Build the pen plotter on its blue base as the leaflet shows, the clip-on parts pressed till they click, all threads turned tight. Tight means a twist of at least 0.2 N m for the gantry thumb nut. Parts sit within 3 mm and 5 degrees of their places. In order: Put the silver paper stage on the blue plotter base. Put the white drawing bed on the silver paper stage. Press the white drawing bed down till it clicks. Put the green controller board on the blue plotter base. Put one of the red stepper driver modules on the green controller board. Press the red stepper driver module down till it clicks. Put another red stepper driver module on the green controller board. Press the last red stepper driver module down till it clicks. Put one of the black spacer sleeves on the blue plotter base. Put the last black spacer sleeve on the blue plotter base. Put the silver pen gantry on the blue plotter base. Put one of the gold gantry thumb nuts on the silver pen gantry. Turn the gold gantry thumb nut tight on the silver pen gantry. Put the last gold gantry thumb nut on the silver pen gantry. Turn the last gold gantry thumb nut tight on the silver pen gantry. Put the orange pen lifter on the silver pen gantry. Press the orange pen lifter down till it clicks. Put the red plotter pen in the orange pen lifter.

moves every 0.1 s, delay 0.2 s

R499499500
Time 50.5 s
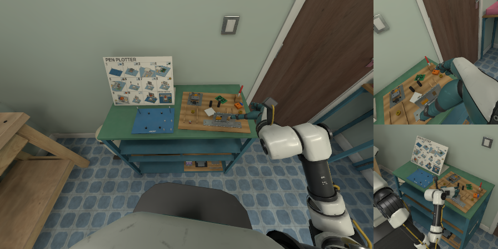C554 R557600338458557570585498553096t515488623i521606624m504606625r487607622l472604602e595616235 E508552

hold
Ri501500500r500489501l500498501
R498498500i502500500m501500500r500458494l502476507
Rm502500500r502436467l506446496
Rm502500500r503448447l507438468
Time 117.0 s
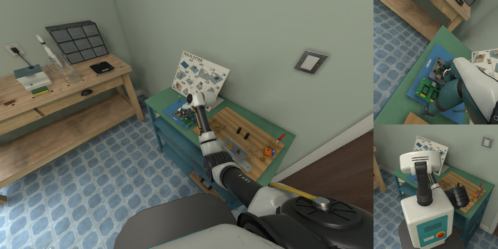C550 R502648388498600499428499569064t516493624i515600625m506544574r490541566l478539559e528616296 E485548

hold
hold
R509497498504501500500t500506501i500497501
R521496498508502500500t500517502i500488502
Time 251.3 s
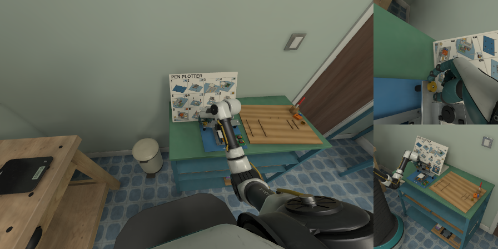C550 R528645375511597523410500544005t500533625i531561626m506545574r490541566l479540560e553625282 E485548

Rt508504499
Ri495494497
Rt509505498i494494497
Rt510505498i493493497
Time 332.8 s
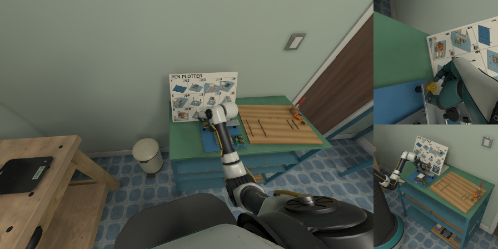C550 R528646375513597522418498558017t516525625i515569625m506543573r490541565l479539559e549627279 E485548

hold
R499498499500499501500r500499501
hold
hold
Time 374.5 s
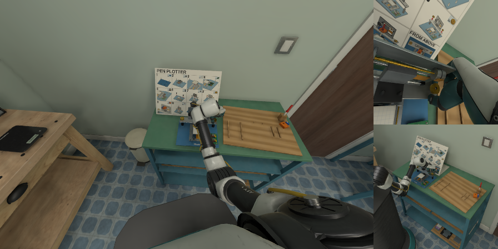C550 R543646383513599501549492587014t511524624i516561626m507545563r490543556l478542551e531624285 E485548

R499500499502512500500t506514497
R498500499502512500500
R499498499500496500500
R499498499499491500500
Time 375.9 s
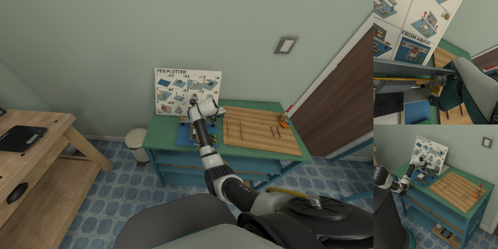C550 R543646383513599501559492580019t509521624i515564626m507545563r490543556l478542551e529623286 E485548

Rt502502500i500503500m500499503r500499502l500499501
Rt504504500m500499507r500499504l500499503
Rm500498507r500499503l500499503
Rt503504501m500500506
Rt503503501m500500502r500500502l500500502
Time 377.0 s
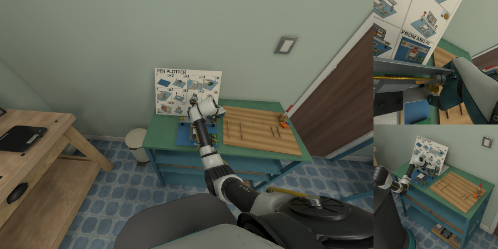C550 R543646382513599501559492580019t513522624i516569626m507544571r490542562l478540557e529624286 E485548

Rt504504500
Rt504504499r500499501
R499498500
R499498500500499500500t504505499
R499498500500498500500
hold
Rt504505499
hold
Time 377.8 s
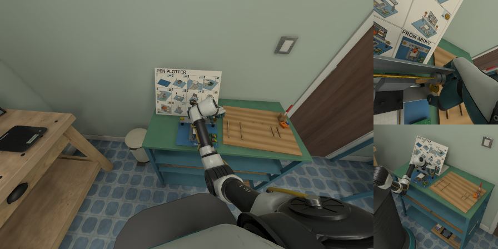C550 R543646382513599501558492581019t513523624i516569626m507544571r490541564l479539558e529624286 E485548

R498498500t504506499
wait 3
Rt503502500i500494500m500500503r500500503l500500502
Rt502501500
R499498500t502500500i500494499
R499498499i500493500
Rt502505499i500494498r500500499
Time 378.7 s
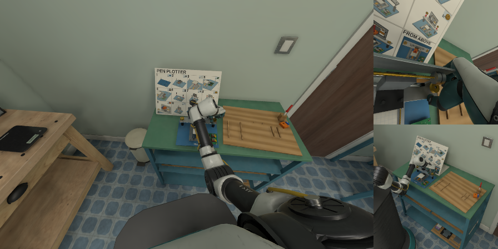C550 R542646382513599501557492581017t513523624i516565626m507544573r490540566l478539559e529624286 E485548

Rt503514497i502487496m500500498r500500497l501500498
Rt503524494i504478491m500500497
Rt504530491i505473488r500500497l501500497
Rm500500497r500500497l500500497
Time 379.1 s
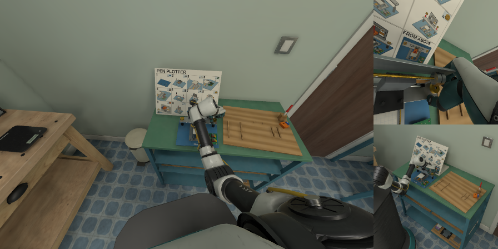C550 R542646382513599501558492581017t514522624i515563626m507544574r490541565l479539559e529624285 E485548

Rt505530490i504473488m500500497
Rm500500497r500500497l500500498
Rm500500497r500500497l501501498
Rt507529491m500500497l501501498
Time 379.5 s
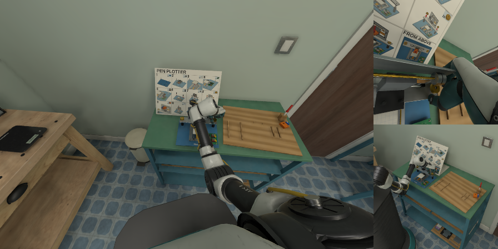C550 R542646382513599501557492581014t511524624i517561625m507544570r490540562l479540556e529624285 E485548

Rm500500497r500501497l500501498
Rm500500497l500500498
R501497499m500500497r499501498l500501498
Rm500501498r499501499
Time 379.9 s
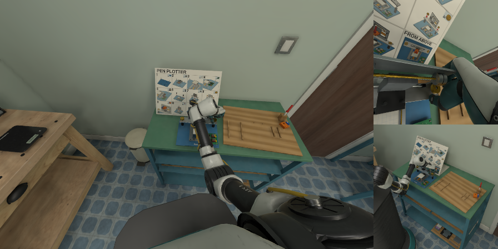C550 R542646382513599501557492582013t509525624i518560625m507544566r491541559l479541553e529624285 E485548

Rm500501498r499501499l500501499
R500497499r500501499
Rr500501499
R500497499500500500500
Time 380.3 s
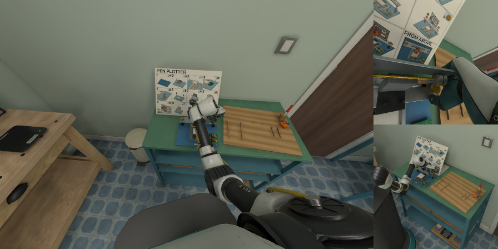C550 R542646382513599501557492582013t509525624i518560625m507545563r490542557l479542551e529624285 E485548

hold
Rr500501500
hold
R501497498i502478490
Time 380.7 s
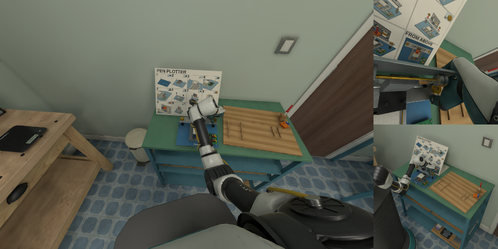C550 R542646383512599500557493582012t507525624i518558624m507545562r490543556l478542551e529623286 E485548

R501497499
R502497498500500499500i502481491
R502496498
R503496499i501488494
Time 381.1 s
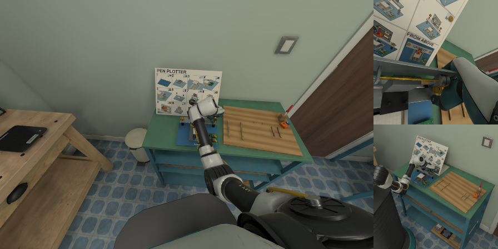C550 R541646383511599500557493582007t504526623i519550622m507545562r490543556l478542551e529623286 E485548

R502496499500501498500i502488494
R502496499501500499500
Ri500498499
R500496503501500500500t510523492i500502501
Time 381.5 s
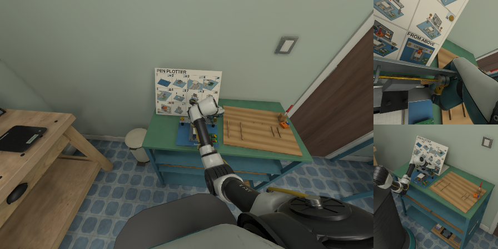C550 R541647383510600499556495583000t506528623i520539617m507545562r490543556l478542551e529623286 E485548

R499496503
R499496502
R499496502
R499496502
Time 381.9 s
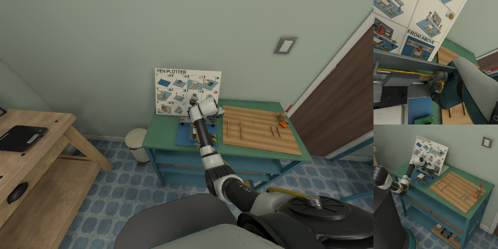C550 R541647382509600499556496583000t508531623i520537615m507545562r490543556l478542551e530624286 E485548

R499496501
R499496501
R499496501
hold
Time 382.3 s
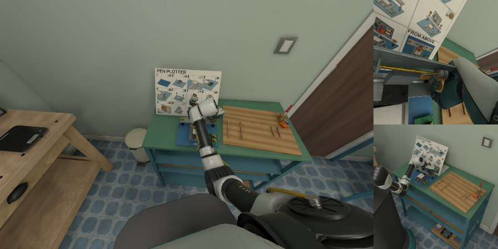C550 R541647382509600499556495583000t508534622i520538616m507545562r490543556l478542551e529624285 E485548

R500496501
R500496500
hold
hold
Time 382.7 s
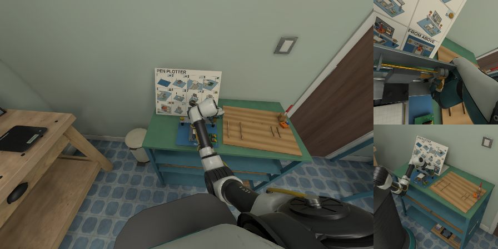C550 R540647381509600500556495583000t509535622i520539616m507545562r490543556l478542551e529624285 E485548

R500496500
hold
Rt508519493i501492497
Rt507514496i500494499
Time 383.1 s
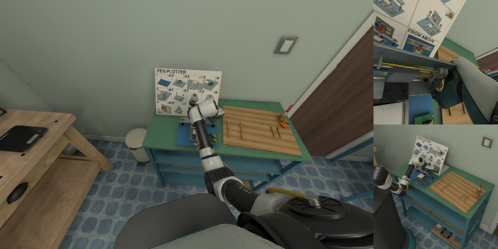C550 R540646381509600500556495583000t510538621i520540617m507545562r490543556l478542551e529625284 E485548

R500499498t505493504i496515508m499499512r500497510l501497508
R500500498i497512507l500497509
Ri498510506
Rt507505500i499507503m500500503l500500502
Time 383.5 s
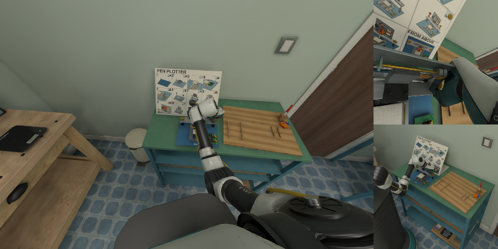C550 R540646381509600500556494583000t509541621i519541620m507544564r490542558l479541552e529625284 E485548

Rt506519495i501495497m500500498r500500498l501501498
R501501499t507530489i503485491m500500497r500500497
Rt507530488i503485491m500500497r500500497l501500497
R500499499m500500497r500500497l501500497
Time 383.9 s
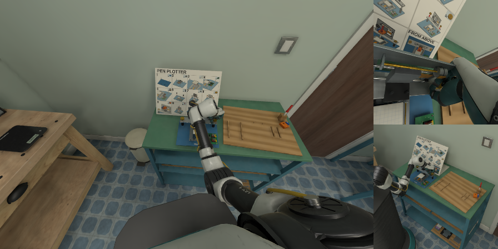C550 R540646381509600501556494583000t511535624i518543622m506544574r490540566l479539559e529625284 E485548

R500499500m500500497r500500497
R499499500m501500497r500500497l500500498
R499500500m501500497r500500497l500500498
Rm500500497l500500498
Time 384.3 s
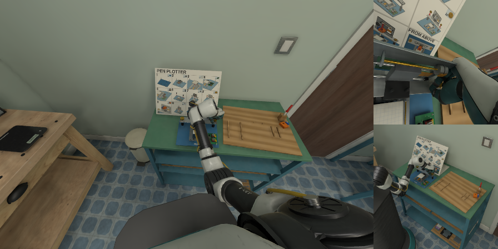C550 R540647380509600500556495583000t509539623i519541621m506544570r490540561l479539555e529625284 E485548

R500499500m500500497r500501497l500501498
R501499500i502492495m500500497
R500499500m500500497l500501499
R500499500m500501498r499501499l500501499
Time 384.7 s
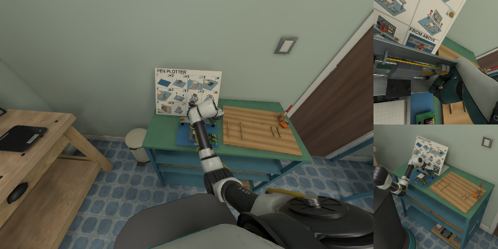C550 R540647380509600500556495583000t508542622i519537619m506544566r490540558l479540553e529625284 E485548

R500500500t510522490
Rm500501499r500501499l500501499
Rr500501499
Rr500502499
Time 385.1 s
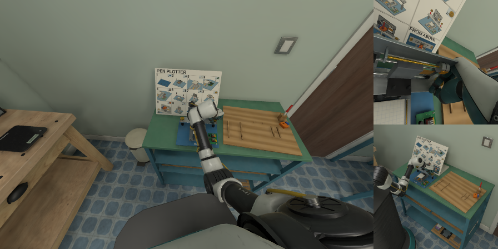C550 R540647379509600500556495583000t508544622i519537619m506545563r490541557l478541551e529625283 E485548

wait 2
R499499500500500500500t509517492i501496497m500500501r500500501l500500501
Rt508503498i498511503m500499505r500499502l501499503
Rt507486503i496527507m500499506r500499505l501498507
Rt507479503i496532507m500498508r500498505l500498505
Ri496530507m500499508r500499504l500499503
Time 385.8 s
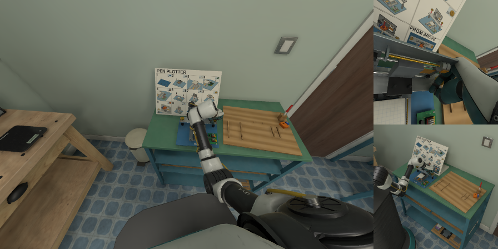C550 R539647379509600500556495583000t508544621i519539618m506544565r490542557l478541553e528625283 E485548

Ri496531506m500500502l500500502
Ri496532505m500500502r500500502
Ri495534505m500500501r500500502
Ri495537504m500500502r500500502l501500501
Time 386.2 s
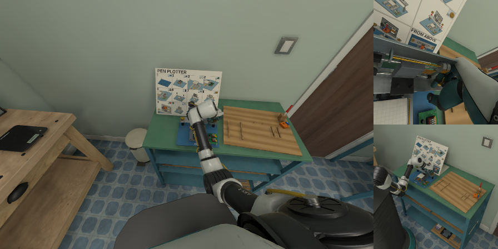C550 R539647379508600501556495583008t515524624i518551621m506543572r490541562l478539557e529625283 E485548

Ri494540504r500500502
Ri494542503l500500501
Ri493542502
Ri494535500r500499501
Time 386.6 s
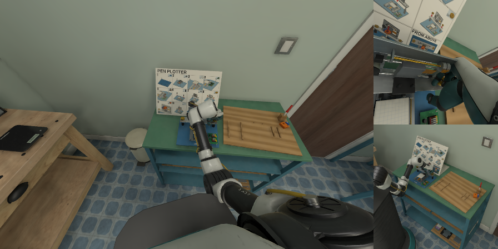C550 R538647380505600502556495583012t515524624i518558622m506543574r490541565l479539559e529625283 E485548

Ri497502500
Ri502480501
Ri503474501
Ri503477500
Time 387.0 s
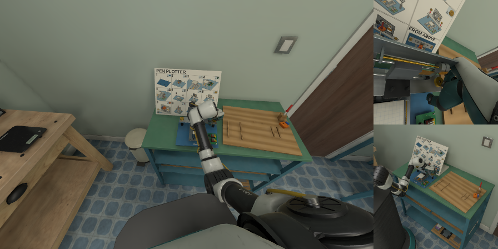C550 R539648379508600500556495583030t515524624i512594625m506543574r490540566l478540559e528625282 E485548

Ri503480499
Ri503482498
Ri503481497
Ri502481497
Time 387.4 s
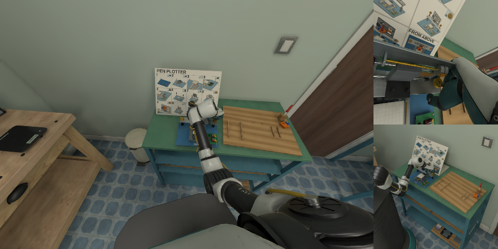C550 R540646380510600501556494583022t515524624i514578626m507543574r490540566l478540559e528625283 E485548

Ri502480497
Ri502480496
Ri503479496
Ri503478495
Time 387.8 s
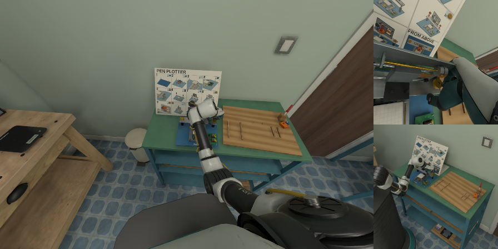C550 R540646380510599501556493582021t515524624i514575626m507543574r490540566l478540559e528625283 E485548

Ri503478495
Ri503477495
Ri503477494
Ri503476494
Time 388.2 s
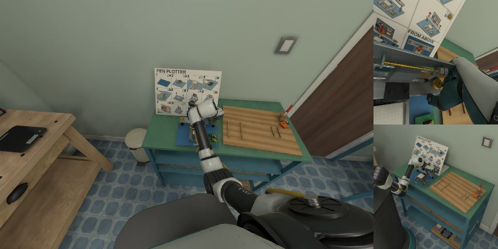C550 R540646380510599501556493583020t515524624i515574626m507543574r490540566l478540559e528625283 E485548

Ri502476494
Ri502476494
Ri502475493
hold
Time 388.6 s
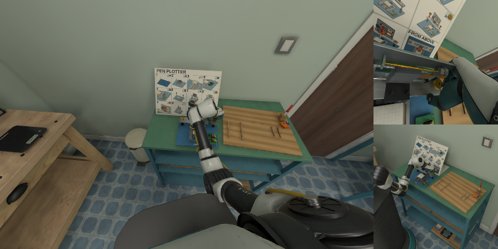C550 R540646380510600502556493583019t515524624i515572626m507543574r490540566l478540559e528625282 E485548

R500501494498498501500t500499500i502479494
R504499496497495503500
R507497498497491505500i503479494
R506497497497486504500
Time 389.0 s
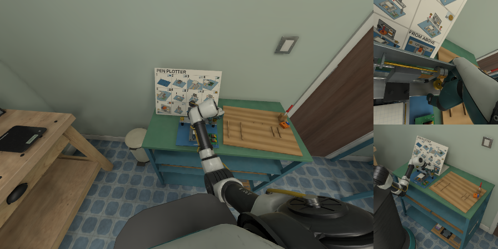C550 R540646380508600501554494584019t515523624i515571625m507543574r490540566l478540559e529625282 E485548

R505497496498483503500
R503498496499482502500i501484496
R502498496499483502500i500485496
R501499496499485502500i500487496
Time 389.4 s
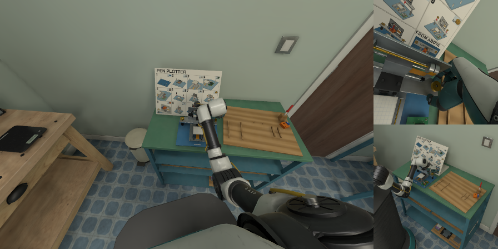C550 R542646380503600499535500594017t515523624i516566625m507543574r490540566l478540559e536626282 E485548

R501499496499487501500i501487496
R501499496500489501500i501488497
R501500496500490501500i501489497
R501500497500491501500i501490497
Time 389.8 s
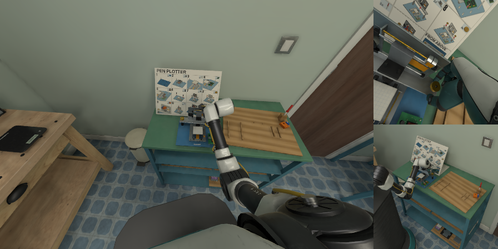C550 R542646381501600499514501599017t515523624i515566625m507543574r490540566l478540559e543626282 E485548

R500500497499493501500i501491498
Ri501492498
Ri501493498
Ri501494498
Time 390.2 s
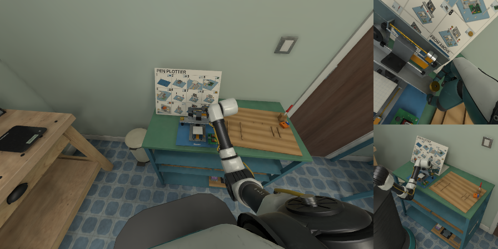C550 R543646381500600499503501600017t515523624i515566625m507543574r490540566l478540559e547626282 E485548

hold
R500499498500500500500i501495499
R502498499i501496499
R502497500501500499500
Ri500498500
Ri500499500
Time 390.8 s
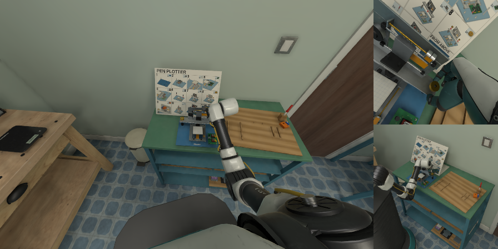C550 R543646381500600499503501600017t515523624i516566624m507543574r490540566l478540559e548626283 E485548

Ri500500501
Ri500501500
Rt500504501i499502501
R499497500
Rt500505500i499502500
R499497499t500506500i500501500
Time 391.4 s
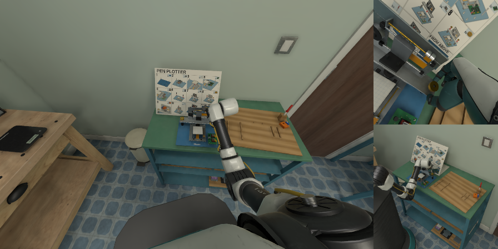C550 R543646381501600500503500600017t515523624i515567625m507543574r490540566l478540559e548626283 E485548

Rt500506500
hold
Rt500501499i500498499
Rt501505498i501493499m500500499r500500499l501500499
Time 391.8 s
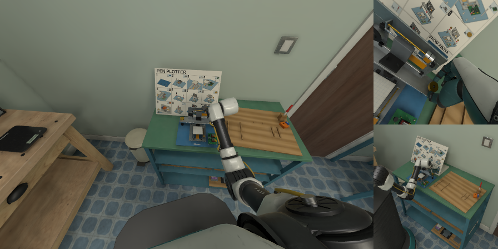C550 R543645382501600500503500600012t515530625i515569625m507543574r490540566l478540559e548626283 E485548

Rt501508497i501491498m500500497r500500497l501500497
hold
Rm500500497r500500497
Rt501505499i501496499m500500502r500500502l500500502
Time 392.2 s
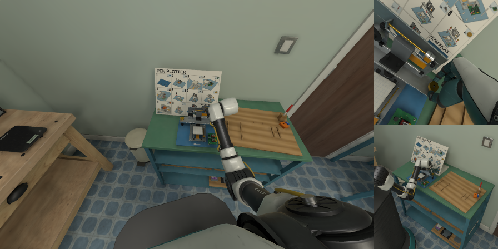C550 R543646382501600500503500600009t515531624i516565625m507543572r490540564l479540558e548626283 E485548

Rt500496500i500504500m500500504r500500504l500500503
Rt498495500i501505500m500501505r500500505l500500504
Rt494497500i506503500m500501504r500500504l500500503
Rt488501500i511499500m500501503
Rt486506500i514494500r500500502l500500502
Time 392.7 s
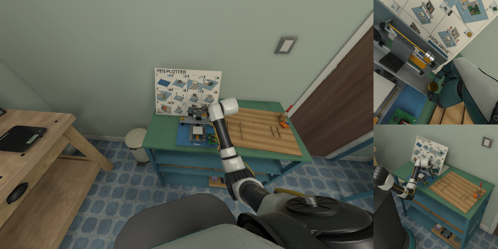C550 R543645382501600500503500600013t515528624i516568625m507544575r490540566l479539559e548626283 E485548

Rt489508500i510493500m500500502
Rt497509500i503492500r500501502l500500502
Rt505510499i497491498m500500502
Rt508511499i494489498
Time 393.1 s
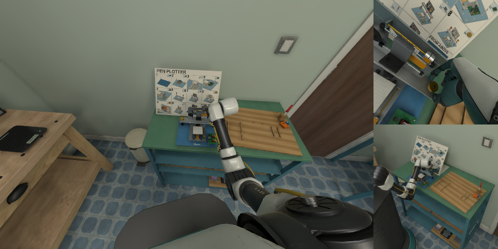C550 R543645382501600500503500600008t500531624i530564625m507544578r490540569l479539562e548626283 E485548

Rt508506499i495493498
Rt508505499r500500501
Rt509505499i495495498
Rt510505499i495495498
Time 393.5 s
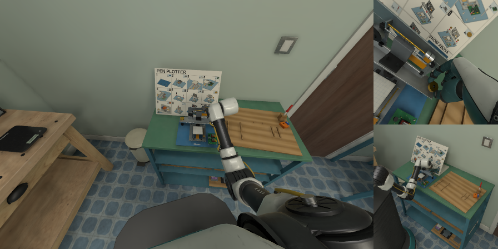C550 R543645382501600500503500600000t502537624i528559625m507544579r490541571l479539563e548626283 E485548

Rt511505498i494495497m499501501l500500501
Rt512506498i494494497
Rt512507497i494494497
Rt511509497i494492497
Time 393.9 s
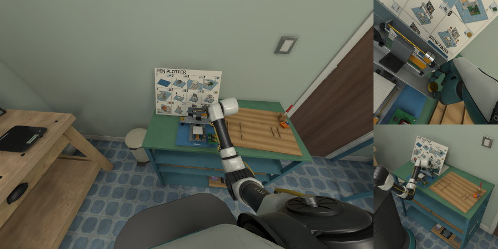C550 R543645382501600500503500600004t505534624i524562625m506545580r490541572l479539564e548626283 E485548

Rt509510497
Rt505500500i497502500
Rt503497500i499505500
Rt501496499i499505500
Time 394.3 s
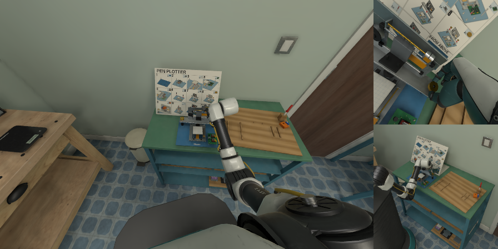C550 R543646382501600500503500600010t514531624i516564625m506545580r490541572l479539564e548626283 E485548

Rt496497500i503504500
Rt489500500i509500500
Rt484505500i514496500
Rt486508500i514493500
